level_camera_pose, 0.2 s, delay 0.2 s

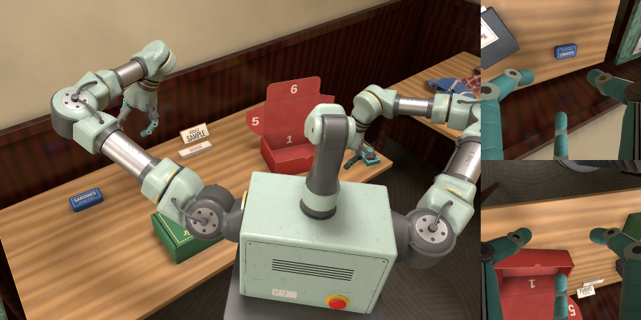R 288 827 905, -29 96 2, -96 -29 -3, 81, tips 0 -49 147, 42 24 147, -42 24 146. L -326 703 927, -47 88 -9, -41 -30 -86, 74, tips 0 45 147, 39 -23 146, -39 -22 146. Base. Camera 1796, 0 67 74, 100 0 0
R572707476471596502404471497081t500500500i500500500m500500500 L419676482453588491459470414074t500500500i500500500m500500500 B500500500

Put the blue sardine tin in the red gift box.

R572707476471596502404471497082 L415680482457590491466475410082t500506500i506497500m495497500
